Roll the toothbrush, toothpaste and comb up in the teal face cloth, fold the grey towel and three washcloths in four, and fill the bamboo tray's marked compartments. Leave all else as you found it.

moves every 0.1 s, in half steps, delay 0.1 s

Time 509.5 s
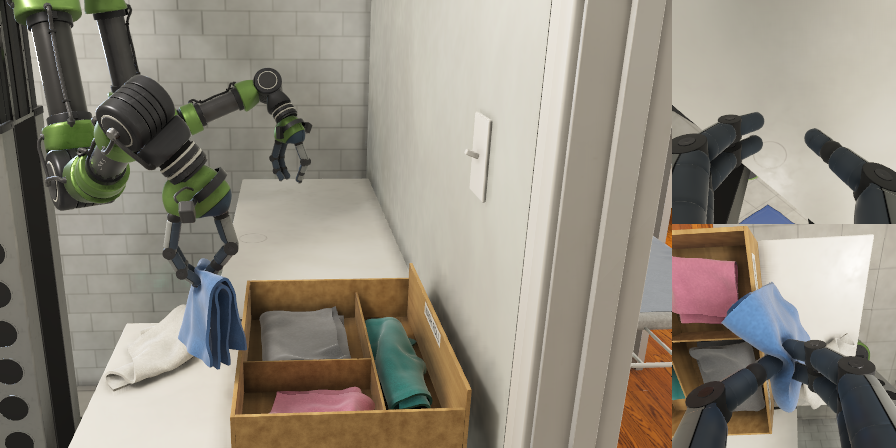C519 R455595468500600501401500489000t500491644i512507645m488509646e394576530 L472614681503600498576496435036t500527645i512474647m488474647e377581670

R495538452
R498538466499504499500
R498528482
R498514493
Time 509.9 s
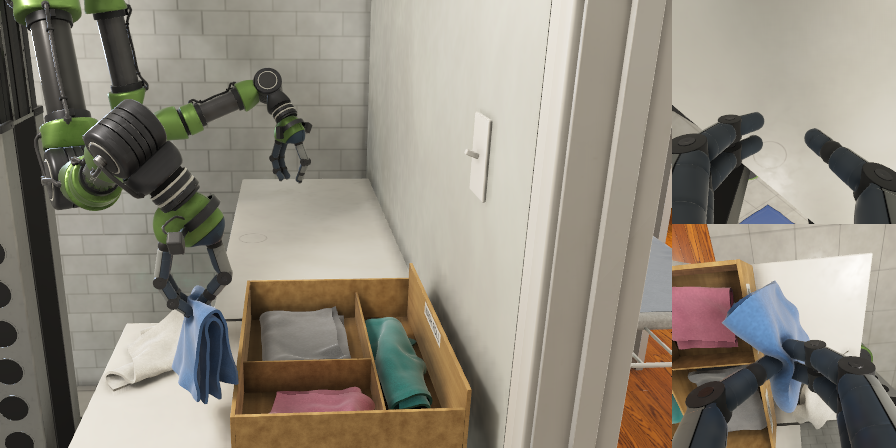C519 R454601459500600501400500492000t500491644i512507645m488509646e394575526 L472614681503600498576496435036t500527645i512474647m488474647e377581670

hold
hold
hold
hold
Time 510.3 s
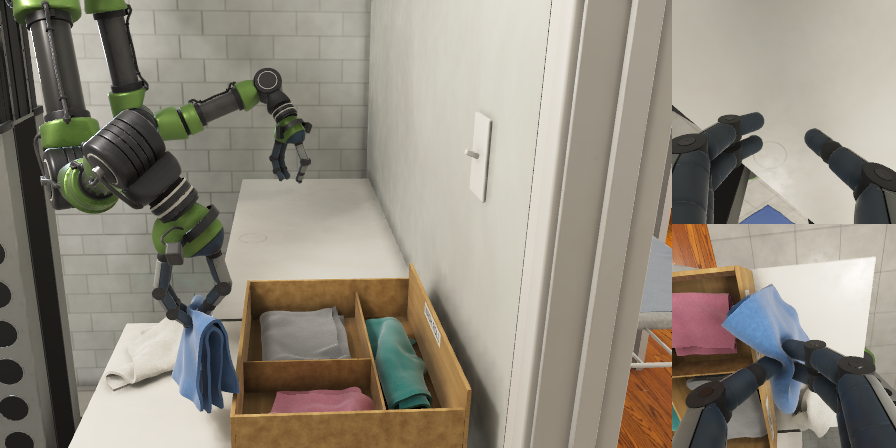C519 R454603458500600500400500493000t500491644i512507645m488509646e394575526 L472614681503600498576496435036t500527645i512474647m488474647e377581670

R497498503
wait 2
R497496503
hold
R502502504
R509510505
R516516506
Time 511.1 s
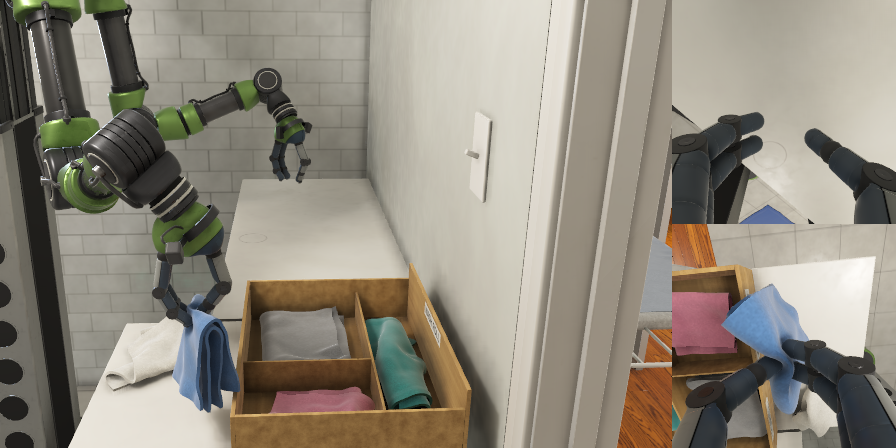C519 R454603458500600500400500493000t500491644i512507645m488509646e394575526 L472614681503600498576496435036t500527645i512474647m488474647e377581670

R524518506
R530516506
R538512505
R544510505
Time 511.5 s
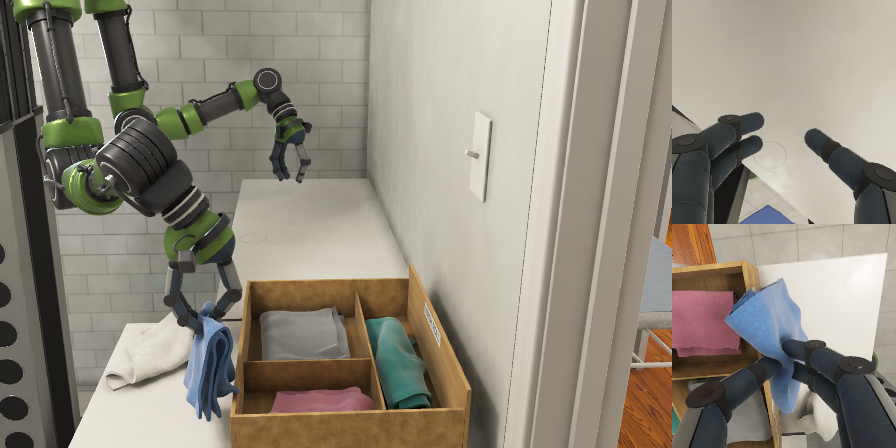C519 R458606459500600500400500493000t500491644i512507645m488509646e395575527 L472614681503600498576496435036t500527645i512474647m488474647e377581670

R550508505
R551512506
R551516506
R551522506
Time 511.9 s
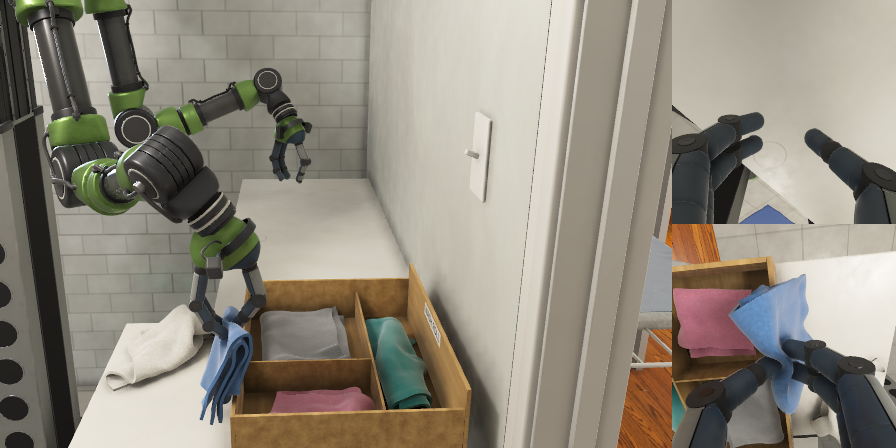C519 R467609459500600500400500493000t500491644i512507645m488509646e399573525 L473614681503600498576496435036t500527645i512474647m488474647e377581670

R550526505
R551528506
R551530506
R551530506
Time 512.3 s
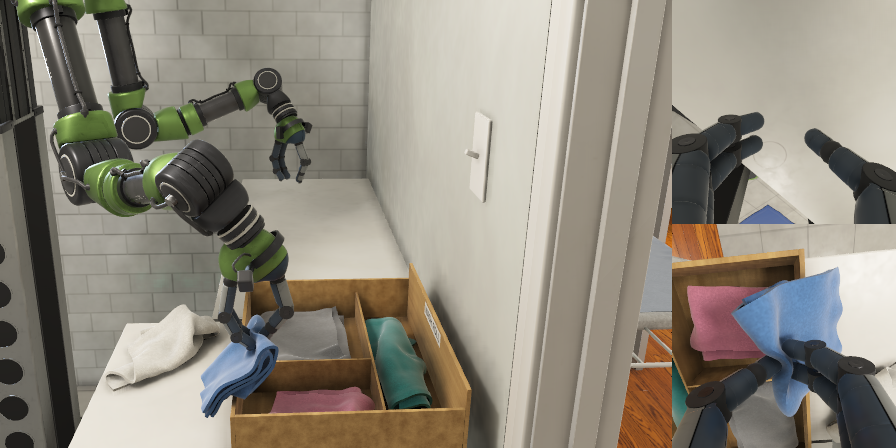C519 R476613460500600500400500493000t500491644i512507645m488509646e403571524 L472614681503600498576496435036t500527645i512474647m488474647e377581670

R550532505
R548532503
R547534505
R544534505
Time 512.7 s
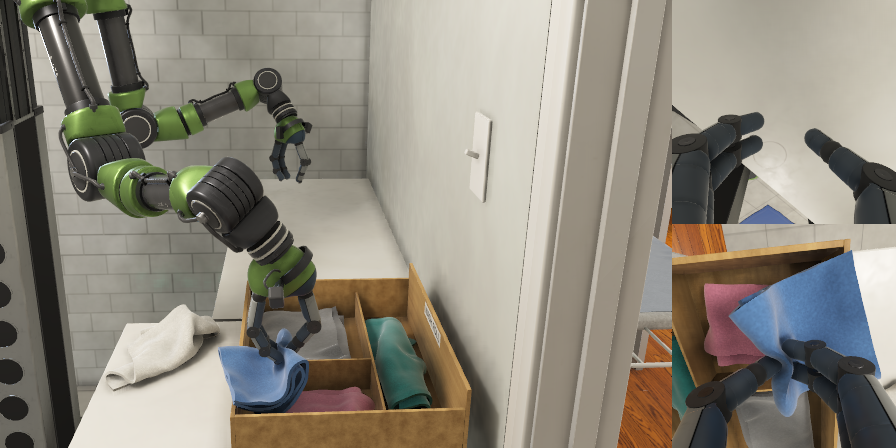C519 R485619461500600500400500492000t500491644i512507645m488509646e408569522 L473614681503600498576496435036t500527645i512474647m488474647e377581669

R543534506498502496500
R538532505500502494500
R534532504500502492500
R531530504
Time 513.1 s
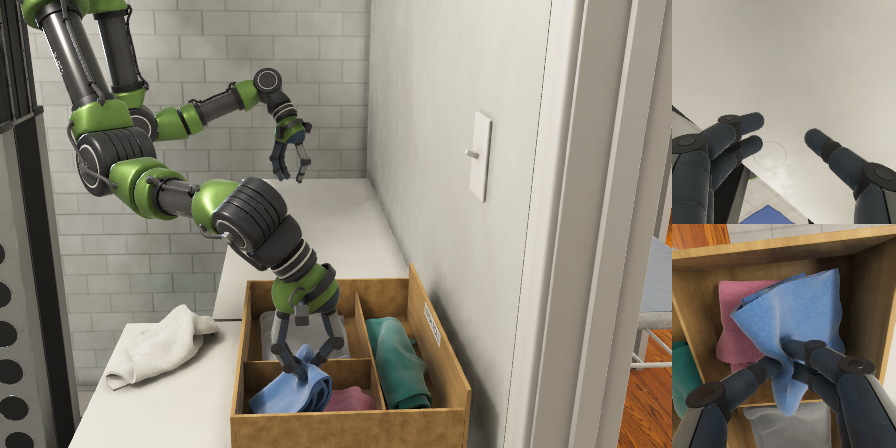C519 R494626461501600500400501493000t500491644i512507645m488509646e413566520 L473614681503600498576496435036t500527645i512474647m488474647e377581669

R527530503500500492500
R524528503
R519526503500500494500
R514518502500502494500
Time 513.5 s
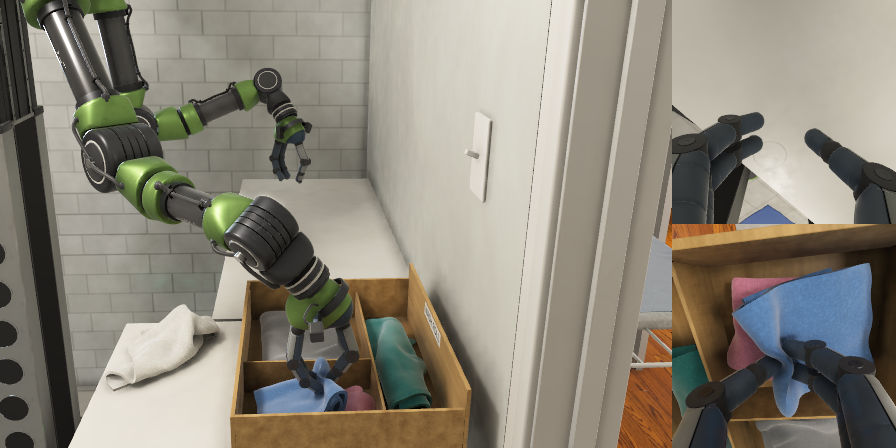C519 R498631462505600501400505493000t500491644i512507645m488509646e415564519 L472614681503600498576496435036t500527645i512474647m488474647e377581669

hold
hold
hold
hold
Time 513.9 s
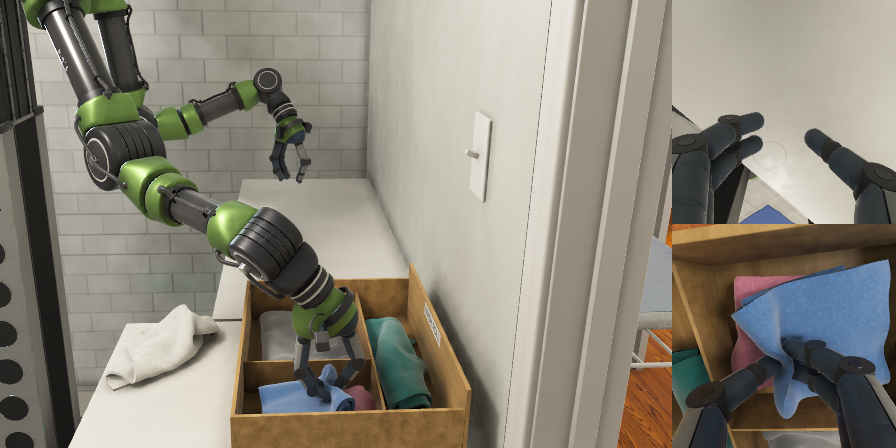C519 R500634462507600500400507493000t500491644i512507645m488509646e417563518 L472614681503600498576496435036t500527645i512474647m488474647e377581669

R500500503500500497500
R503502503500500494500
R506504503501500493500
R507506501500500492500
R508506500501500490500
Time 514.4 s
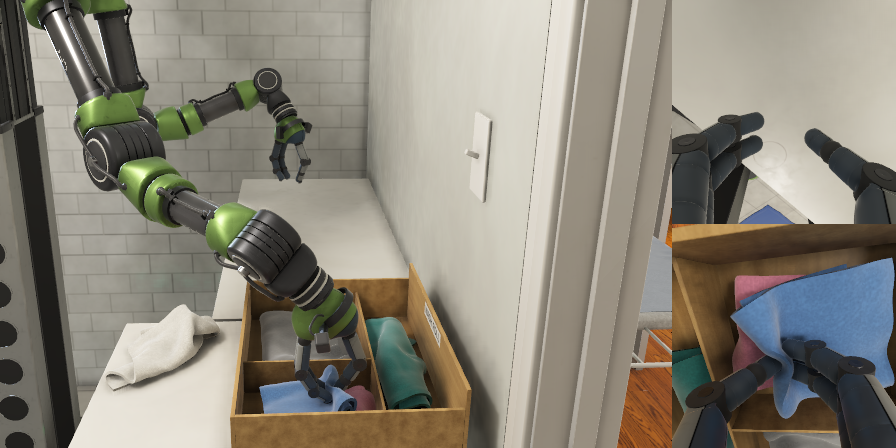C519 R501634462509600501401509493000t500491644i512507645m488509646e416564518 L472614681503600498576496435036t500527645i512474647m488474647e377581669

R507506501501500490500
hold
R501500501
hold
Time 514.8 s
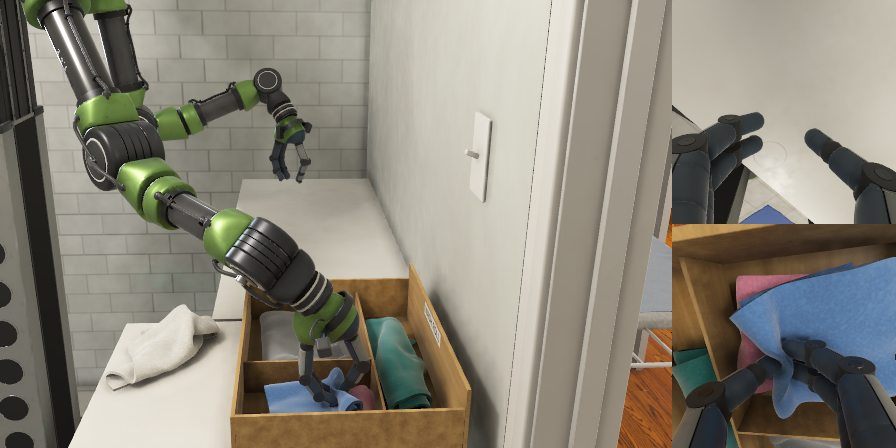C519 R503635462514599501401514492000t500491644i512507645m488509646e416563518 L472614681503600498576496435036t500527645i512474647m488474647e377581669

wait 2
Rt500523487i500484492m500482491
Rt500507496i500498498m500496497
Rt500490501i500513501m500510500
Rt500485502i500516502m500514501
Rt500484502i500516502m500515502
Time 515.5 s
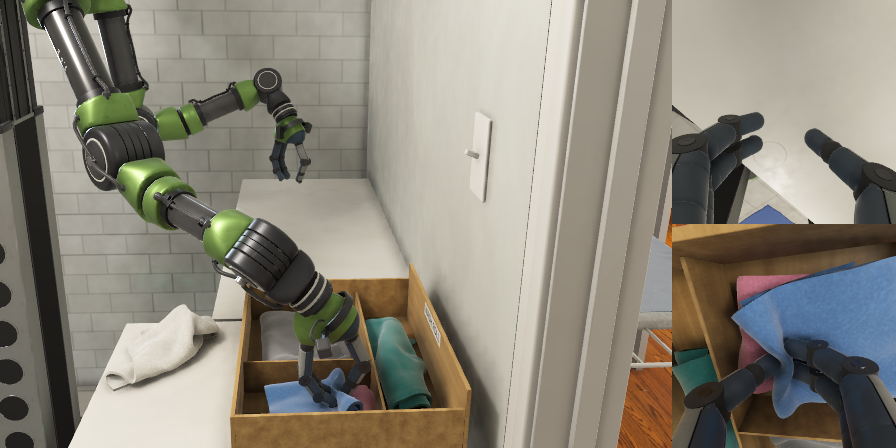C519 R503636462514599501401514493006t500488644i512511645m488511645e416563518 L472614681503600498576496435036t500527645i512474647m488474647e377581669

Ri500513501m500513501
Rt500497500i500510501m500510501
hold
hold
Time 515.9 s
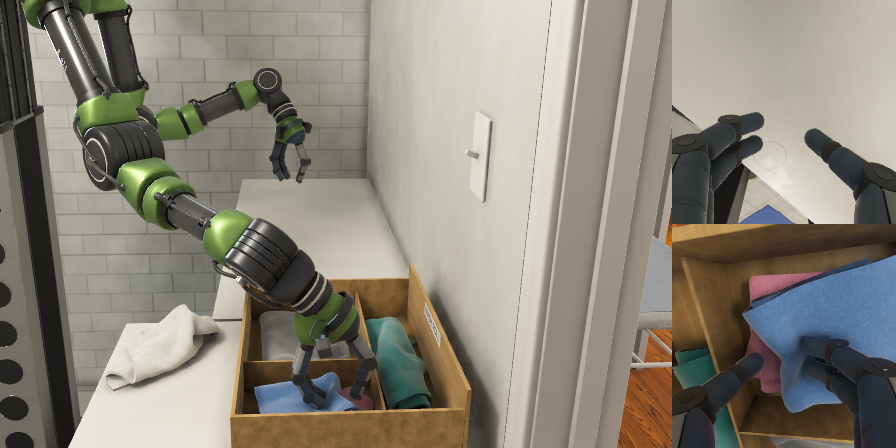C519 R503636462514599501401514493036t500473646i512526646m488526646e416563518 L472614681503600498576496435036t500527645i512474647m488474647e377581669

Rt500501500i500502500m500502500
Ri500501500m500501500
Ri500499500m500499500
Rm500499500
Ri500498500m500498500
Rm500498500
Ri500498500m500498500
Rm500498500
R500498503500500494500i500498501m500497501
R501498501499498489500
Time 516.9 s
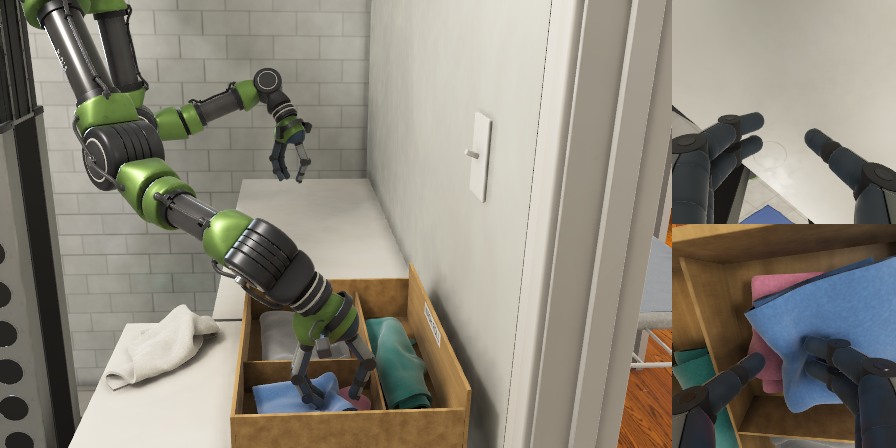C519 R503636462514599501401514493034t500475646i512526647m488526646e416563518 L472614681503600498576496435036t500527645i512474647m488474647e377581669

R501496501499498483500i500498500
R504494501501500482500i500498500m500498500
R507494501501500482500
R509496502501500482500i500498499m500499499
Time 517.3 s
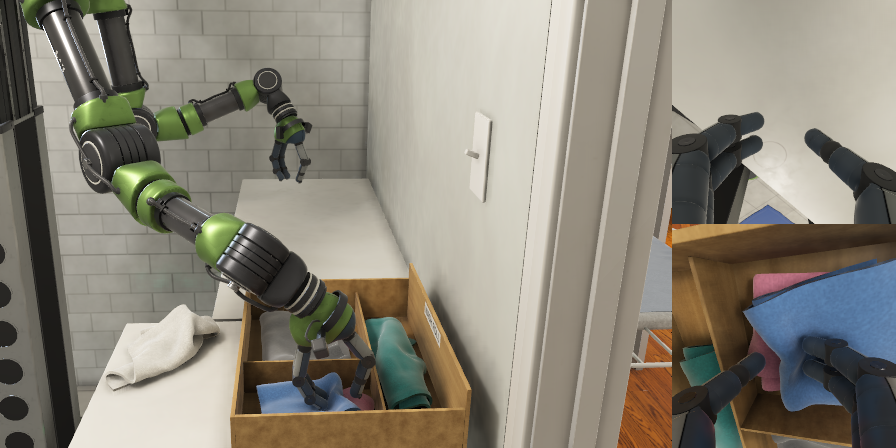C519 R503635462522598501403522492032t500475646i512524647m488524647e414565519 L472614681503600498576496435036t500527645i512474647m488474647e377581669

R510496504501500484500
R511494502502500486500
R510492501501500487500
R510492501i500501500m500501500
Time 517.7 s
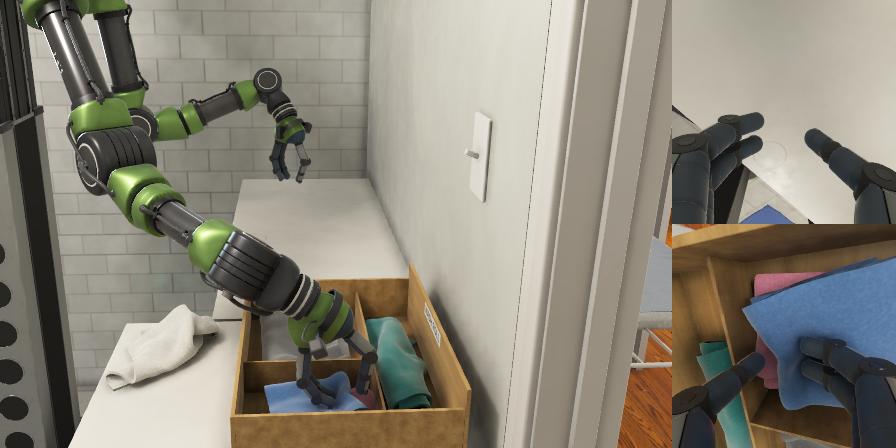C519 R506635462531595502405531492031t500475646i512523646m488523646e413566519 L472614681503600498576496435036t500527645i512474647m488474647e377581669

R511492502501500493500
R511492502500500494500
R511490502500500494500
R511492502
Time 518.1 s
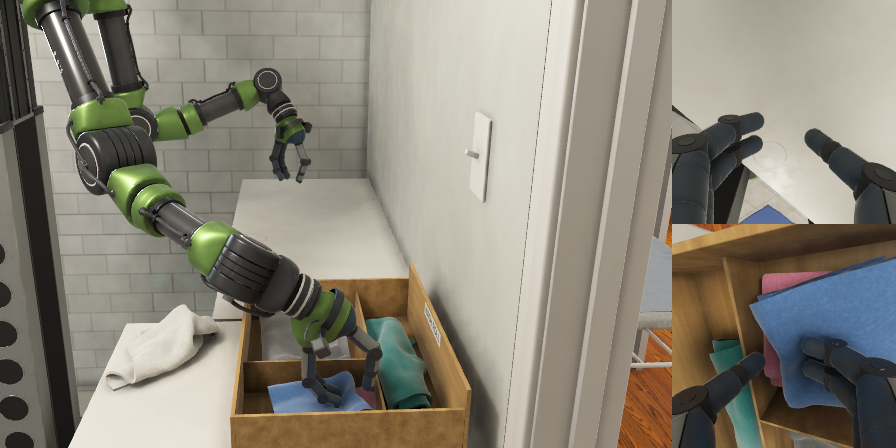C519 R508634462535594503407535493032t500475646i512524646m488524646e413566519 L472614681503600498576496435036t500527645i512474647m488474647e377581669

R511490502500500497500
R509488502
R506486503
R503484503
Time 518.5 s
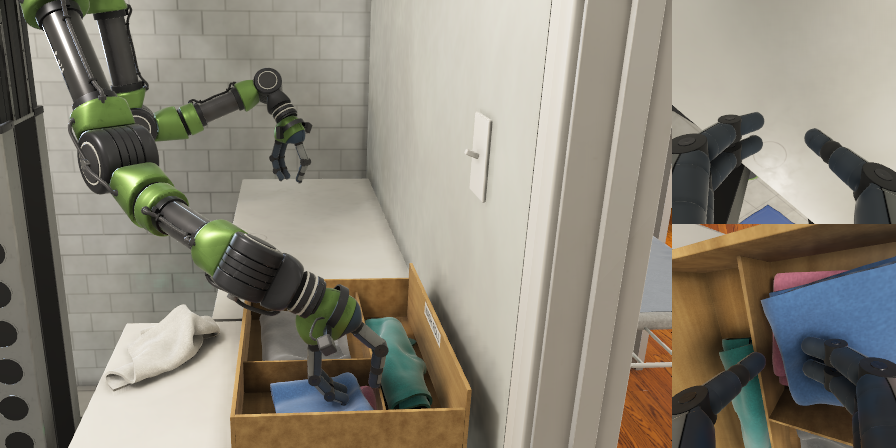C519 R510632462536593502407537493032t500475646i512524646m488524646e414565519 L473614681503600498576496435036t500527645i512474647m488474647e377581669

R503484503
R500484503
R500482503500500503500
R500482503
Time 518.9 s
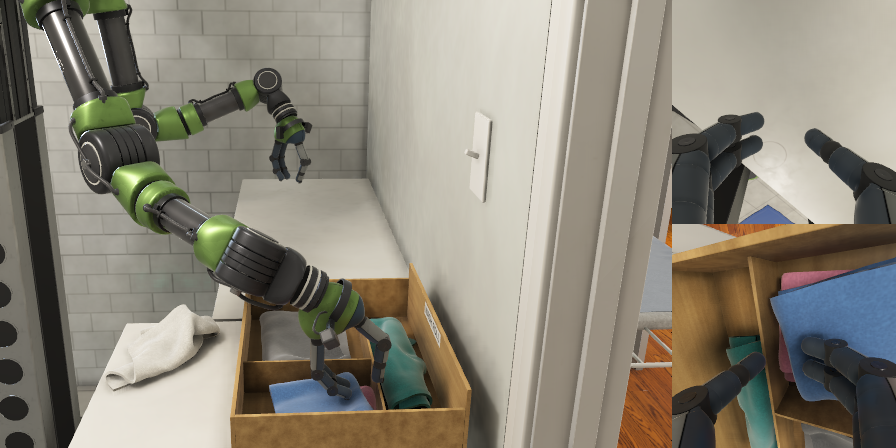C519 R511630462537593502407537493032t500475646i512524646m488524646e414565519 L472614681503600498576496435036t500527645i512474647m488474647e377581669

R500482503500500503500
R499482501499500504500
R499486501
hold
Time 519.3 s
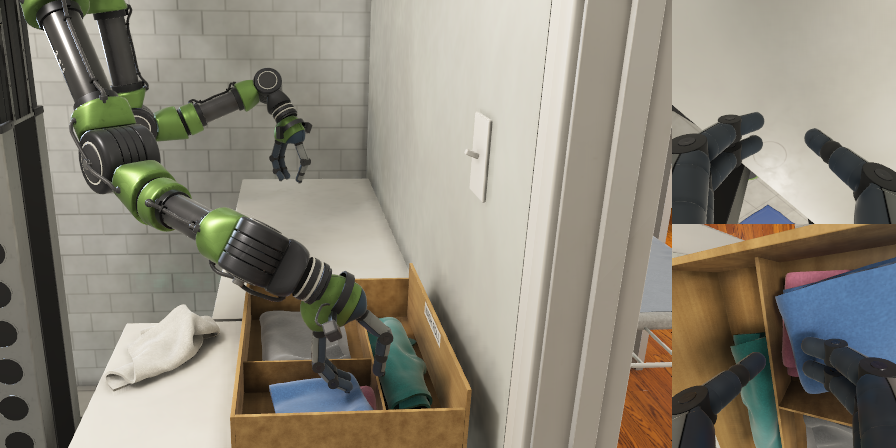C519 R511627462535594502407535493032t500475646i512524646m488524646e414565519 L472614681503600498576496435036t500527645i512474647m488474647e377581669

hold
hold
R492474500500500508500
R483452501499500518500
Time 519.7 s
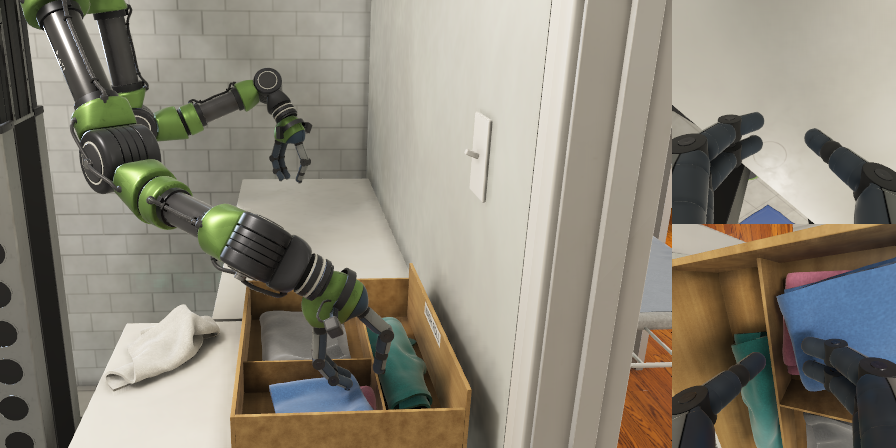C519 R511627463534594502406534493032t500475646i512524646m488524646e414565519 L472614681503600498576496435036t500527645i512474647m488474647e377581669

R469432502499500528500
R452428502499502534500
R434430505497502536500
R418438507499500534500
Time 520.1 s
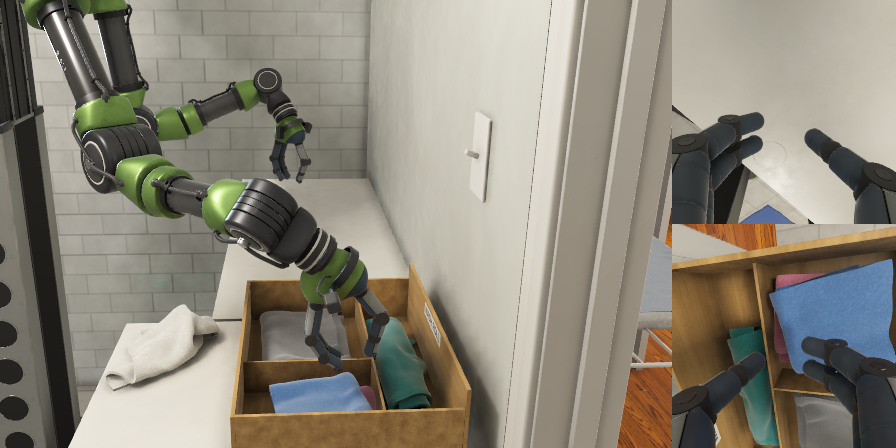C519 R507618462521598502403521492032t500475646i512524646m488524646e415565520 L473614681503600498576496435036t500527645i512474647m488474647e377581669

R411452509499500528500
R414464508500500524500
R439478507499500516500
R468490506
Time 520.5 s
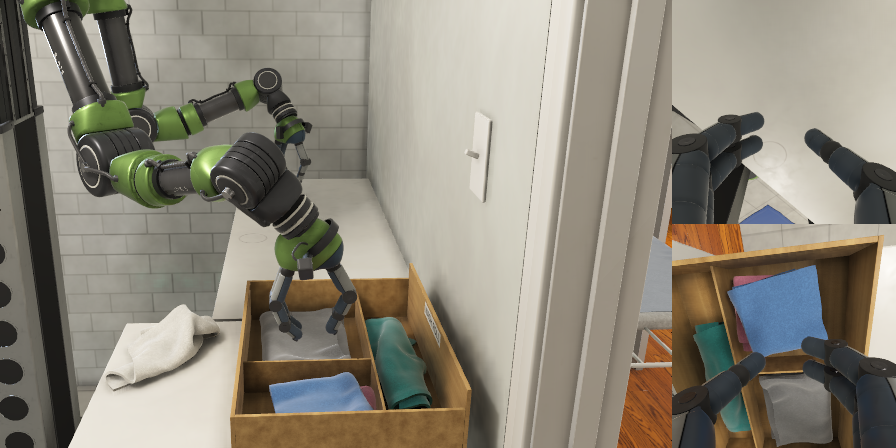C519 R493609463504600500400504493032t500475646i512524646m488524646e412567522 L472614681503600498576496435036t500527645i512474647m488474647e377581669

R489496503
hold
hold
hold
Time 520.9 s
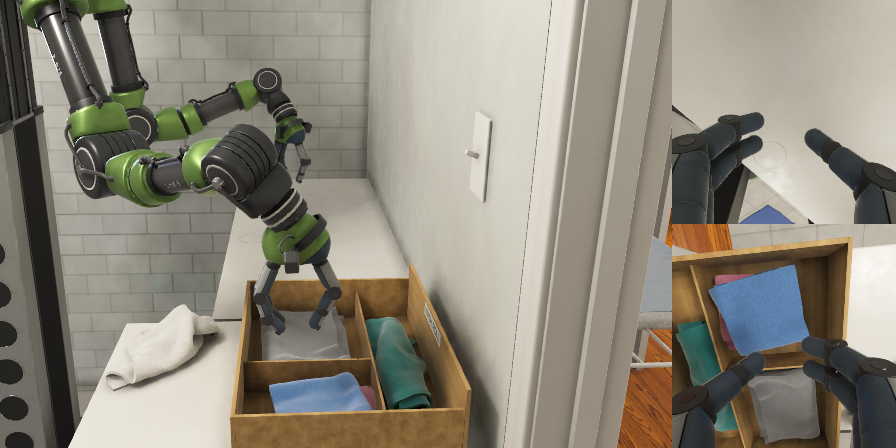C519 R489608464500600500400500492032t500475646i512524646m488524646e410568522 L473614681503600498576496435036t500527645i512474647m488474647e377581669

R475496513
R454494523
R430494536
R416492542500498500500
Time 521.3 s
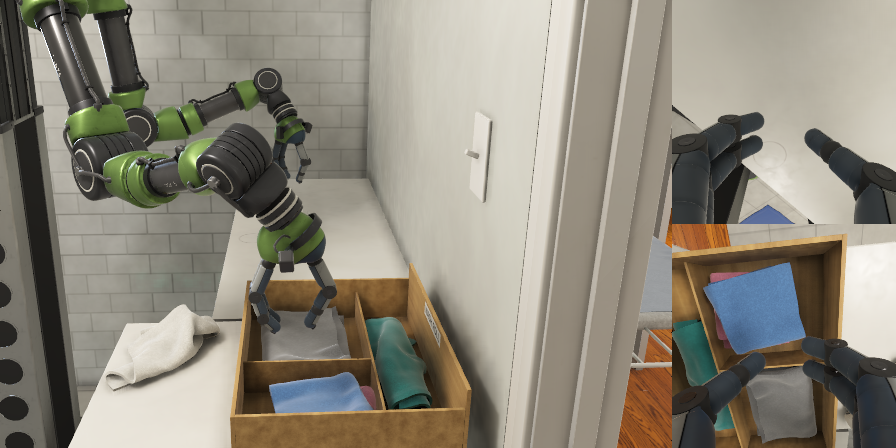C519 R486608465500600500400500492032t500475646i512524646m488524646e408570524 L473614681503600498576496435036t500527645i512474647m488474647e377581669

R403494550500496500500
R398496556501494501500
R394498560501494501500
R393500562501494501500
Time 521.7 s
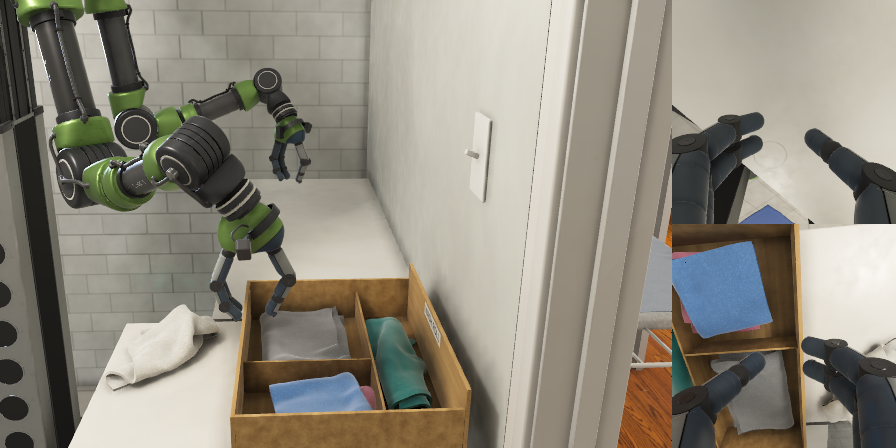C519 R471607473501600500400501491032t500475646i512524646m488524646e397576533 L472614681503600498576496435036t500527645i512474647m488474647e377581669

R393504565500492500500
R396508565501490499500
R401512564501490499500
R411512560501490499500
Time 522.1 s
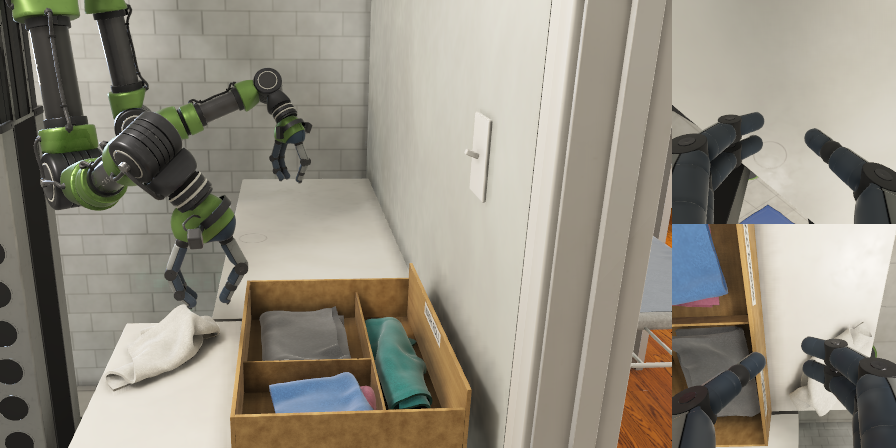C519 R452608483501600500401501486032t500475646i512524646m488524646e385581545 L472614681503600498576496435036t500527645i512474647m488474647e377581670

R422514553501490499500
R436512544500490497500
R458508529
R478504515501496499500
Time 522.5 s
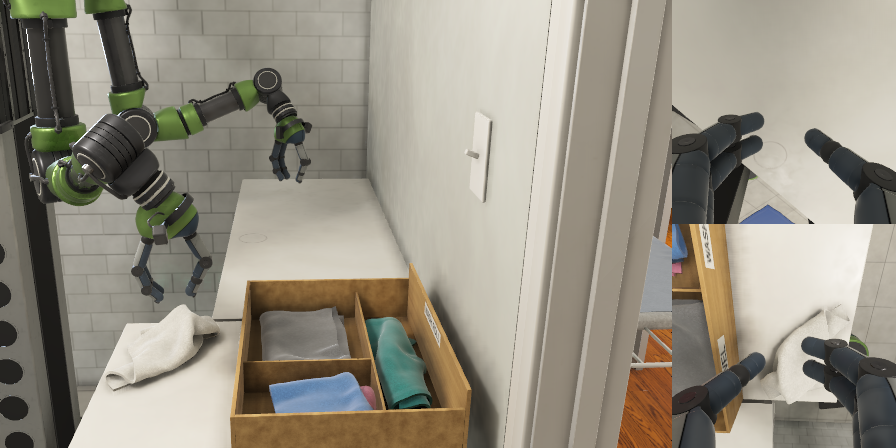C519 R439610493503600500402503480032t500475646i512524646m488524646e375582558 L472614681503600498576496435036t500527645i512474647m488474647e377581670

hold
hold
hold
hold
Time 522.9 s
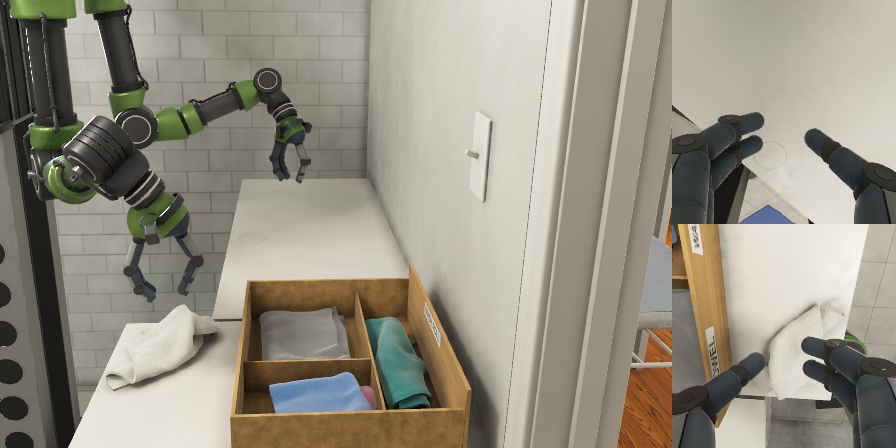C519 R436611495503600501402503479032t500475646i512524646m488524646e374582560 L472614681503600498576496435036t500527645i512474647m488474647e378581670

hold
hold
R497500497
hold
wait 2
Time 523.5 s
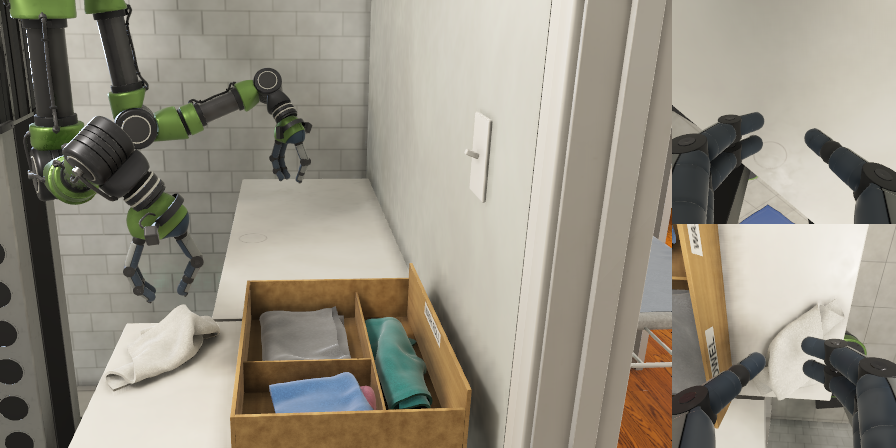C519 R436611494503600501402503479032t500475646i512524646m488524646e374582560 L472614681503600498576496435036t500527645i512474647m488474647e377581670

hold
R479506514500504500500t500502499i500499500m500499500
R462514527500506500500t500508498i500495499m500494499
R442528540500508500500t500503500i500499500m500498500
R434538546500508500500t500508498i500494499m500493499
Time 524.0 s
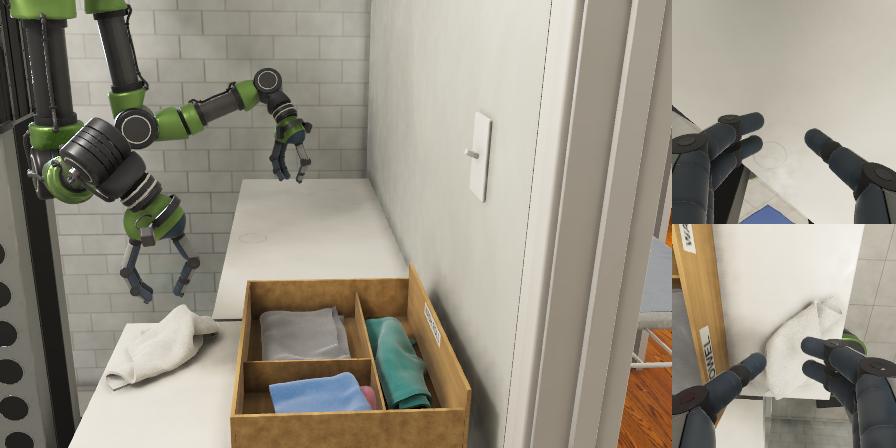C519 R433612496503600501402503480028t500477645i512522646m488522646e372581563 L473614681503600498576496435036t500527645i512474647m488474647e377581670

R433548550500508500500t500498501i500501501m500501501
R437556548500508500500i500501501
R444562547500506500500
R451566542
